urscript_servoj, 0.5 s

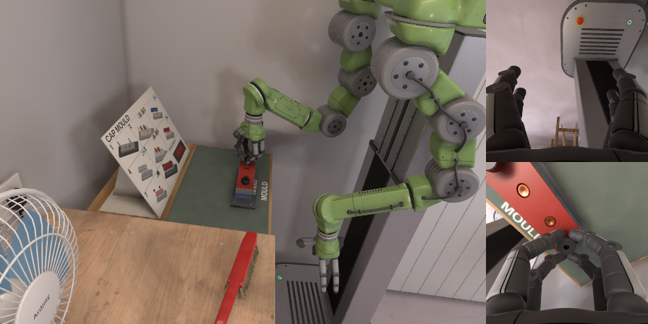R joints -14 -24 34 107 110 159 165, 358 -130 891, 0 0 -100, 76 -65 0, 5, tips 19 -11 146, 18 11 146, -18 6 146, -18 -8 146. L joints -8 -58 25 99 154 91 -109, 98 190 695, -17 0 -99, 0 -100 0, 126, tips 18 74 147, 18 -74 147, -18 -74 147, -18 74 147. Torso joints 763. Base. Camera 438 908 1520, -5 -85 -53, -100 0 10
servoj([-0.2399, -0.4207, 0.5992, 1.8621, 1.9229, 2.7750, 2.8782]) # right
rq_move(244) # right
set_thumb([0.019, -0.011, 0.146]) # right
set_index([0.018, 0.011, 0.146]) # right
set_middle([-0.018, 0.006, 0.146]) # right
set_ring([-0.018, -0.008, 0.146]) # right
servoj([-0.1395, -1.0145, 0.4415, 1.7287, 2.6954, 1.5819, -1.9074]) # left
rq_move(0) # left
set_thumb([0.018, 0.074, 0.147]) # left
set_index([0.018, -0.074, 0.147]) # left
set_middle([-0.018, -0.074, 0.147]) # left
set_ring([-0.018, 0.074, 0.147]) # left
set_torso([0.763])
set_base([0.000, 0.000, 0.0000])

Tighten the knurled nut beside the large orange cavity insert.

servoj([-0.2364, -0.5116, 0.7541, 1.7602, 2.0229, 2.6646, 2.1675]) # right
rq_move(215) # right
set_thumb([0.018, -0.017, 0.147]) # right
set_index([0.018, 0.018, 0.146]) # right
set_middle([-0.018, 0.018, 0.147]) # right
set_ring([-0.018, -0.018, 0.147]) # right
set_base([0.000, 0.000, 0.0001])
